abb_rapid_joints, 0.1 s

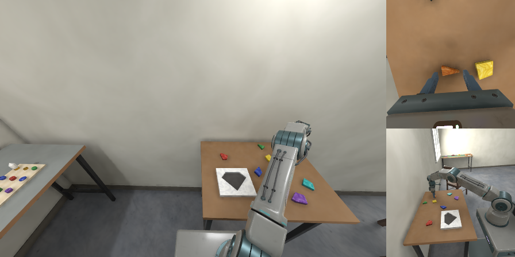R joints 31 64 -20 51 19 68 -54, 593 -439 856, 0 0 -100, -11 99 0, 61. Torso joints 494. Base. Camera 10 152 1519, 79 2 -61, 2 -100 0
MoveAbsJ [31.2,63.9,-20.0,51.2,19.1,67.5,-54.4], vmax, fine, tool0;
g_MoveTo 60.8;
Set_torso [494.4];
Set_base [0.0,0.0,0.0];

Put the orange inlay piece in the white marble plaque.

MoveAbsJ [31.2,64.7,-19.8,51.5,19.2,66.4,-54.5], vmax, fine, tool0;
Set_base [-0.1,0.0,0.0];
